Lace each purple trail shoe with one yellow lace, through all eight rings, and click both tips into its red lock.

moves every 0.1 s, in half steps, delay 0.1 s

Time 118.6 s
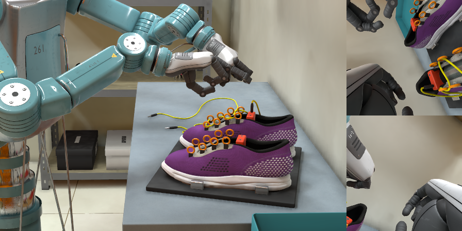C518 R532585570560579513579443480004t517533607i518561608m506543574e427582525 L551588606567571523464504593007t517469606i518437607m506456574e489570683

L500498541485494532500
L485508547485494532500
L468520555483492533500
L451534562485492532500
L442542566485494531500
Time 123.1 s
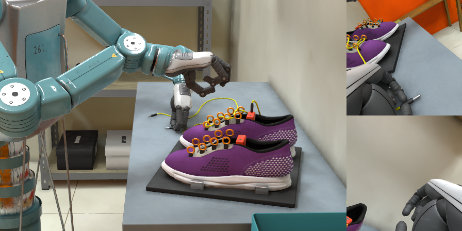C518 R532585570560579513579443480004t517533607i518561608m506543574e427582525 L507637648480598495476500597000t518464606i519444608m506456574e464590726

Lt500502500i500501500
Lt500499498i500502498m500500499
Lm500500497
Lt501496499i501503499
Lm500500497
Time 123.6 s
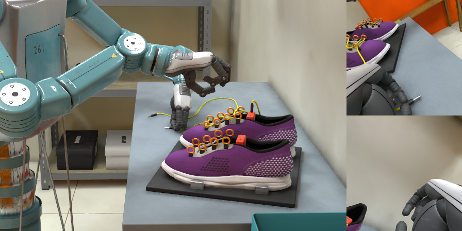C518 R532585570560579513579443480004t517533607i518561608m506543574e427582525 L507637648480598495476500597000t517464605i519446607m507456572e464590726

Li501503499m500500497
Lt500496498i500504498m500500497
Lm500500497
Lm500500497
hold
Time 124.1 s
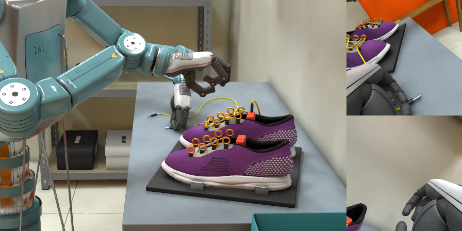C518 R532585570560579513579443480004t517533607i518561608m506543574e427582525 L507637648480598495476500597000t518463606i519447608m507456568e464590726

Lt501494498i501506497m500500498
L500500500
L500494500t501493497m500499498
L500488500
L500482500t500495498m500499498
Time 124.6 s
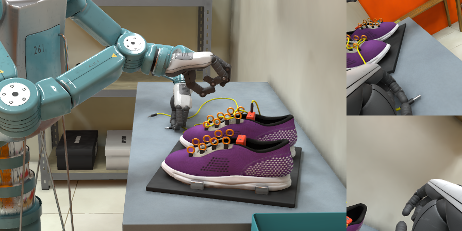C518 R532585570560579513579443480004t517533607i518561608m506543574e427582525 L507636648480598495476500597000t518463606i519446608m507455565e464590726

L500484500t500497499i501504498
L500490500t500498499i501503498
Lm500501501
hold
hold
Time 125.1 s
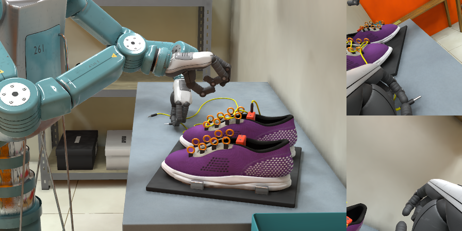C518 R532585570560579513579443480004t517533607i518561608m506543574e427582525 L507634648480598495476500597000t518463606i519447608m507455564e465589727

Rt500498500i499502500 L500492502500498500500t500496498i500504497
L504480507500494500500m500500499
L507458521500484500500t500495498i501505497
L510438533500476500500
L513424544500468500500
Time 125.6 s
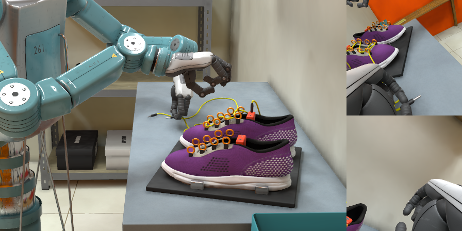C518 R532585570560579513579443480007t517531607i518563608m506543574e427582525 L508627651481598493469500595000t518463606i519447608m507456563e464587729

L514420548500464502500t500494498i501506497m500499499
L516416548500462502500t500495498
L516414541500462500500t500494497i501507496
L516410533500462500500t501493496i502508495
L518408524500462500500t501492496i502509495
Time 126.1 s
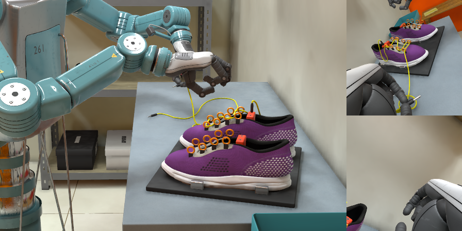C518 R532585570560579513579443480007t517531607i518563608m506543574e427582525 L512603663484598487437500578000t518463606i519447608m507455562e462575743

L519406518500460500500t501491495i502510494
L520408516500460500500t501492495i500509494
L520418507498464500500t501493496i500508495
L523436492498468499500t501492496i502508495
L526474465497474497500t500495498i501505497
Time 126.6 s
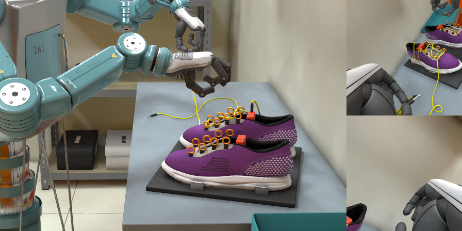C518 R532585570560579513579443480007t517531607i518563608m506543574e427582525 L517583666489598482416501555000t518463606i519447608m507455562e466569743

L531514441498478492500
L535540423498482490500
L537550415495486489500t501495497
L536554411495486489500t501494497i501507496
L536556411495486489500t501493496i502508495
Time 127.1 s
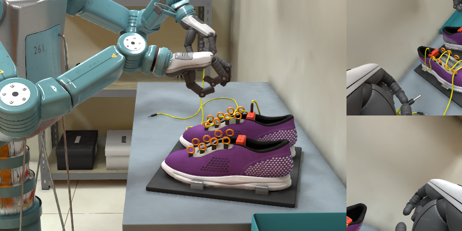C518 R532585570560579513579443480007t517531607i518563608m506543574e427582525 L527590646500597478408509538000t518463606i519447608m507455562e475578725

R500504502501500498500 L536554411495486487500t501492495
R499510504504498493500 L534556413497486486500t501491495i502509494
R497522511507494488500 L531552416499486486500t501490494i500510493e508530424
R495532514512490481500 L525546420501484485500e505524422
R494542518515486476500 L513534427508482484500
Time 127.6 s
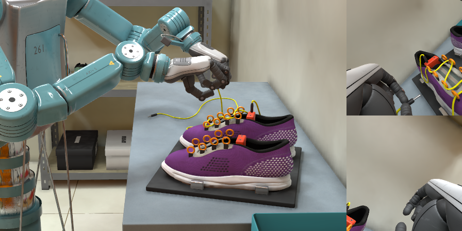C518 R531588572565574517576438480007t517531607i518563608m506543574e425585526 L535602626513596476406519527000t518463606i520447608m507455562e478585709

R493544520515486476500 L498520435516482480500
R494544524513486478500 L489512441519480477500
R497544528512488481500 L487506446521480476500t501491496i500509494
R502542534509492485500 L487504448519482479500t501495497i499506496
R506536540 L489500447516484482500t501496498i500505497
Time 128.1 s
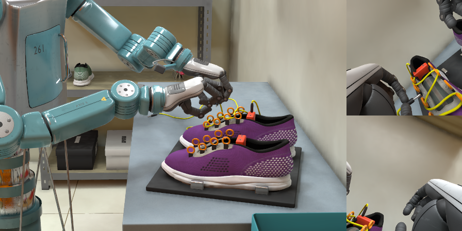C518 R531598578574558533566427480007t517531607i518563608m506543574e415598533 L535606610533594494407533515000t518463606i520447608m507455562e478588688

R511532543501498498500 L493502456512490489500
R510532539 L496506466
R507530529 L498516482t501495497
R504530517 L500520492500500498500t500495498
R502522508 L500520498e499502502
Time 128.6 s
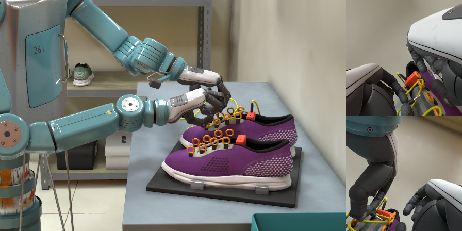C518 R533607587575556535564426480007t517531607i518563608m506543574e415605547 L534608602539592503409539511000t518463606i520447608m507455562e476587674

R501516504 L500512500
L500506502
hold
hold
hold
R500500502498506499500 L501502498494504501500
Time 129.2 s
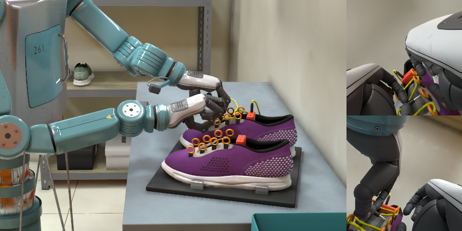C518 R533609588575556535564426480007t517531607i518563608m506543574e414607550 L534610602540592502409540511000t518463606i520447608m507455562e476588675

R500502506492510500500 L502506493490510500500
R500506510486516501500e498510532 L503508489484516502500
R500508510482520502500e498512542 L504508484482522502500
R500510508482522500500e495514553 L504506483480522503500
R500508506482522500500e495514553 L502506483482520502500
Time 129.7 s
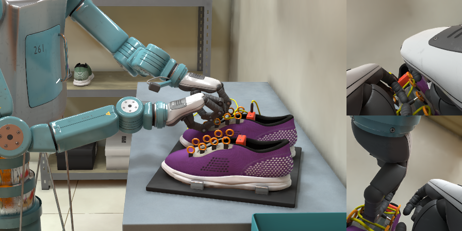C518 R533611589578559522563425480007t517531607i518563608m506543574e413609557 L535611599538592489410540517000t518463606i520447608m507455562e476589679

R501508504485520499500e498508540 L499504486486516501500
R500504502488514501500 L500504492490512500500
R500502502494508500500
hold
R500502500500500500500
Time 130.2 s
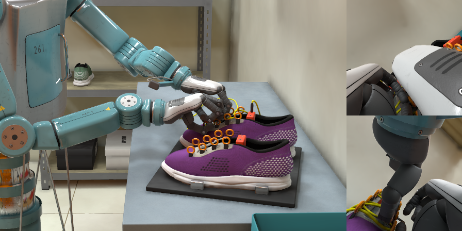C518 R533612589580560503560422480007t517531607i518563608m506543574e413611566 L535613596535590475412541524000t518463606i520447608m507455562e475590684

hold
hold
R499498502t500501500i500498500e502498491
Rt501505500i501494500e503498487
hold
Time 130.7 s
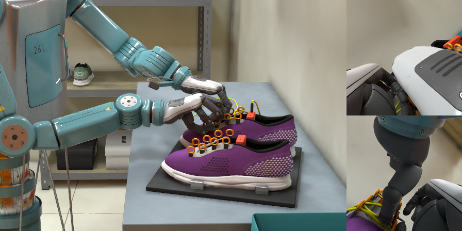C518 R533612590580560503560422480007t517531607i518563608m506543574e413611565 L535612596535590475412541524000t518463606i520447608m507455562e475590684

Rt500504500i501494500
Ri501494500
Ri501494499
Rt500501500i500494499
Rt500503500i500495499
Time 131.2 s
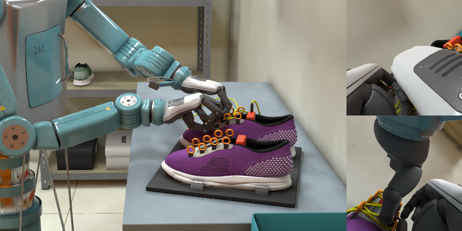C518 R533612590580560503560422480000t517536607i519553608m506543574e414611564 L535612596535590475412541524000t518463606i520447608m507455562e475590684

Ri500498500
Rt500500499i500499499
Rt501505497i501495496m500500499
Rt501509495i502491494m500500497
Rt502512493i503489492
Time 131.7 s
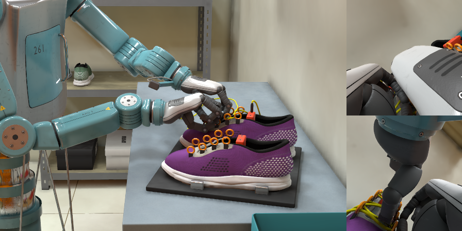C518 R533612590580560503560422480000t517537607i519551608m507543574e414611564 L535613596535590475412541524000t518463606i520447609m507455562e475590684

Rm500500497
Rm500500497
Rt501511494m500500497 Li500504497m500501501
Rm500500497 Lt501499499i500499498m500501505
Lt500504501i499493499m500501508
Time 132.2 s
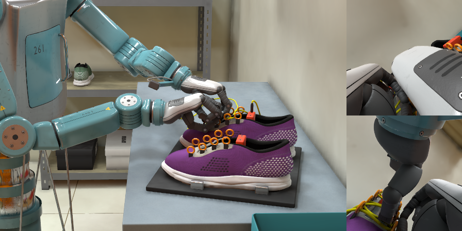C518 R533612590580560503560422480000t518538606i519551608m507543569e414611564 L535612596535590475412541524000t518463606i520447609m507455563e475590684

Rm500500497 Lt500505500i499492500m499499508
Lt500505500m499500506
Li499497500m500501504
Rm500501498 Lt500501500
hold
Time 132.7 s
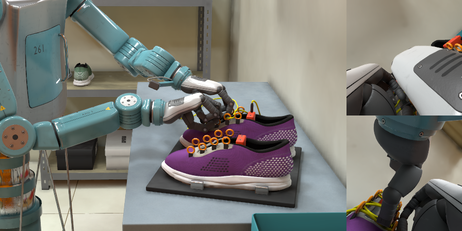C518 R533612590580560503560422480000t518538606i519551608m507544564e414611564 L535612596535590475412541524006t518469606i518438608m506457574e475590684

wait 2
L500498500
R500500498498500500500 L500496500498500500500
R498500492497500503500 L500492500496502501500
R497498486495498503500 L500486502492502502500
R496498483493498504500 L501478504488502503500
R495498481493500504500 L501474504486502503500
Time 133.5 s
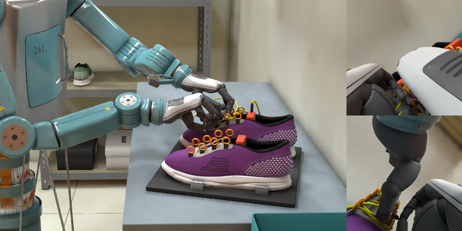C518 R533612588579562502561423483000t518538606i519551608m507544563e414610562 L535611596534590472412541523006t518469606i518438608m506457574e476590685

R495498481495500503500 L500478500488502503500
R495498479496500501500 L498486492490502502500
R495498479496500501500 L496494484492502502500
R495498479496500501500 L495498479492502502500
R496494483494500501500 L494500475492500502500
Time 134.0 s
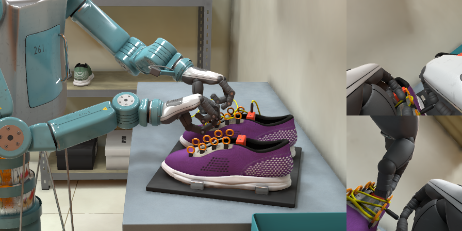C518 R531612583577563499563423486000t518538606i519551608m507544563e413609556 L534606594531587462411541521006t518469606i518438608m506457574e476591686

R496490484494500501500 L493500473494500501500
R497484488494500501500 L493500473494500501500
R498482492494500501500 L494502475494500501500e500496484
R499484496494500501500 L495504479e499498488
R499488496 L496508484498502500500
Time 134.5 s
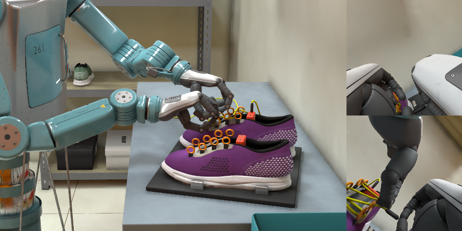C518 R530609579577564496564423490000t518538606i519551608m507544563e413608551 L532606587530585457411541519006t518469606i518438608m506457574e474591681

R500492498498500500500 L497510488
L498510492
hold
L500504498
hold
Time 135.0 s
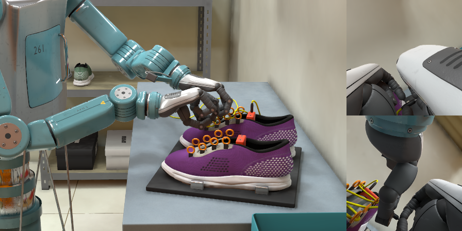C518 R530607578576564495564424492000t518538606i519551608m507544563e414607550 L532608584529585456411540519006t518469606i518438608m506457574e474591679

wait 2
Lt500495500i501505500
hold
Li501505500
Lt500501500i500505500
Lt500503500i500505500
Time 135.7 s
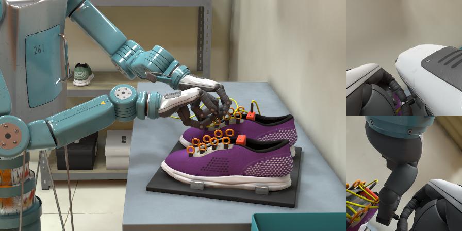C518 R530607578576564495564424492000t518538606i519551608m507544563e414607550 L532608584529585456411541519000t518465607i519443608m506457574e474591679

Li500505500
Lt500498499i500502499
Lt501494497i501503497m500500498
Lt501492496i501505496m500500497
Lt501495498i501504498m500500497
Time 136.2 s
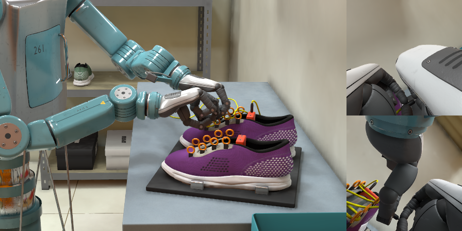C518 R530607579576564495564424492000t518538606i519551608m507544563e414607550 L532608584529585456411541519000t518465606i519447607m507457573e474591679

Lt500494498i501505497m500500497
Lt500495499i501504498m500500497
Lt500495498m500500497
Li501505497m500500497
Lm500500497
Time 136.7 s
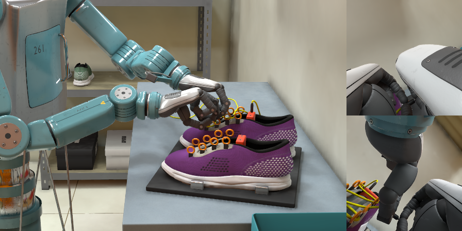C518 R530607578576564495564424492000t518538606i519551608m507544563e414607550 L532608584529585456411541519000t518464606i519447608m507457568e474591679

hold
Lm500500497
Rt500506497i501493495 Lt501494497i501507496m500499498
Rt500501500i500499500 Lt501493497m500499498
Rt500499500i499501500 Lt500492496i501507496m500499499
Rt500498500 L500498500t501491495i502508495
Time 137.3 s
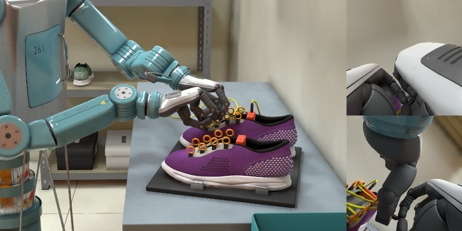C518 R530607578576564495564424492000t518538607i521551609m507544563e414607550 L532608584529585456411541519000t518464606i519448608m507456563e474592679

Rt500497500i499502500 Lt500494497i501506496m500499499
Rt500494500i499508500m500499503 Lt500496498i501504497
Rt500493500i498511500m500500506
Rt500496500i498508499m500500506
Rt500499500m499500506
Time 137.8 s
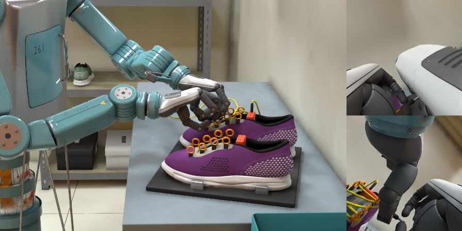C518 R530607579576564495564424492006t518531607i518561608m507544568e414607550 L532608584529585456411541519000t518464606i519447608m507455562e474591679

Rm499500505
Rm500499503
Rm500500502
R499500496 L502498501
R498498490 L505494505503500503500
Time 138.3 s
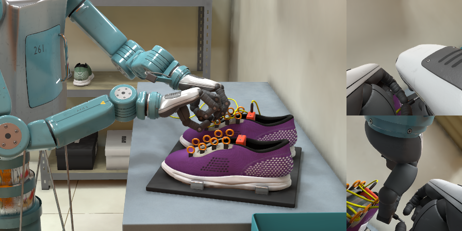C518 R530607578576564495564424492007t518531606i518563608m506543573e414607550 L532608584529585456411541519000t518464606i519447608m507455562e474591679

R497494486 L516486513510500508500
R496494484 L526474522517500512500
R499494486 L535468541521500517500
L536470561518500522500
L537476582512500524500
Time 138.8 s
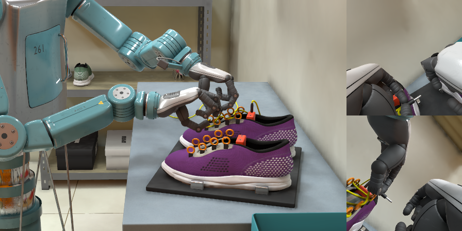C518 R529606575576564495564424492007t518531606i518563608m506543574e413606547 L537603591520592467407529523000t518464606i519447608m507455562e479585680

R500500502500500502500 L534480597506502523500e524470564
R505496505502502508500 L534484605504502524500e520472573
R511492512504502516500 L533486607504502524500
R518488522506502523500 L534488605504500524500
R524482529508504531500e566468502 L534486605504500524500t500495498i501506496
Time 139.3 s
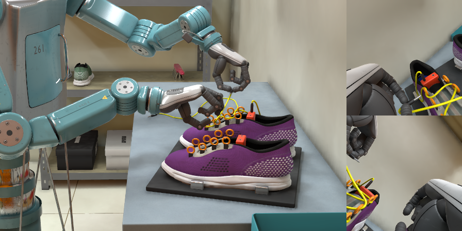C518 R531605577571570496569429489007t518531606i518563608m506543574e416605547 L545599617500596472404507525000t518464606i519447608m507455562e485578695

R526482531509504537500 L530490596501500522500
R529482532510504539500 L522498573500502518500t501494497i502507495
R527484534511504536500 L511512528501502514500t501493497i502508495
R529484540510504533500 L496528476502500510500
R526490547507502527500 L484540434
